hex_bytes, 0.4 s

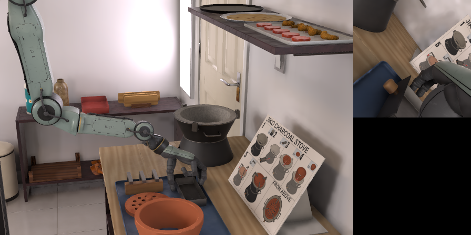R 39 829 1628, 19 95 -23, 96 -13 25, 88, tips 20 3 149, 30 110 150, 8 109 150, -13 48 80. Base. Camera 860, 0 33 94, 100 0 0

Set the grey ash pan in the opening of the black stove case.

80080080080080080057D7FE85D8008017A1801801788803800800800800800800
